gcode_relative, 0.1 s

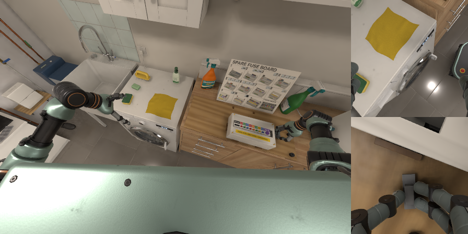R 405 -665 32, 1 0 -100, 99 12 1, 10, tips 0 -14 146, 12 14 147, -12 13 147. L 438 269 257, 35 -32 -88, -92 -32 -25, 126, tips 0 75 145, 12 -74 147, -12 -74 147. Base. Camera 119 1 760, 49 1 -87, 3 -100 0

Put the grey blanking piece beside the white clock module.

T1 G91 G1 X0.0 Y0.0 Z0.0 A0.0 B0.0 C0.0 S0.0
T1 M100 (thumb) 0.0 -2.3 -0.7
T1 M100 (index) 0.0 2.2 -0.8
T1 M100 (middle) 0.0 2.2 -0.8
